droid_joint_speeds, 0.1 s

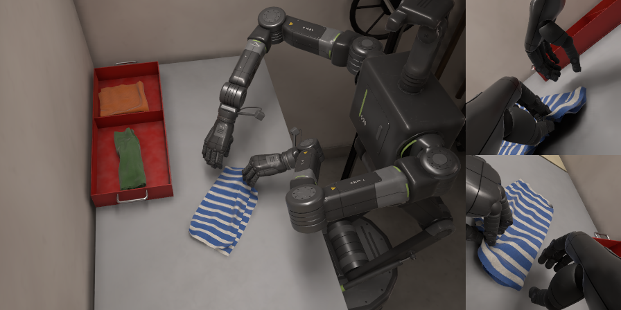R joints 87 50 -100 104 81 -38 4, 486 -138 58, 2 3 -100, 61 79 4, 38, tips 15 20 125, 21 73 125, 4 74 126, -12 74 121, -28 76 109. L joints 84 4 -118 115 10 -98 119, 412 -64 41, 47 -5 -88, -88 10 -47, 0, tips 16 -38 125, 22 -53 126, 4 -53 125, -13 -47 121, -28 -49 109. Torso joints 310. Base. Camera 647 752 1234, -13 -60 -79, -98 21 0

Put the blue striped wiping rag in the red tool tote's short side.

[0.01, 0.00, 0.00, 0.00, 0.01, 0.00, 0.00, 0.60, 0.000, 0.000, 0.000, 0.000, 0.000, 0.000, 0.000, 0.000, 0.000, 0.000, 0.000, 0.000, 0.000, 0.000, 0.000, 0.01, 0.00, 0.01, 0.00, 0.01, 0.00, 0.00, 1.00, 0.000, 0.000, 0.000, 0.000, 0.000, 0.000, 0.000, 0.000, 0.000, 0.000, 0.000, 0.000, 0.000, 0.000, 0.000, -0.003, 0.000, 0.000, 0.00]
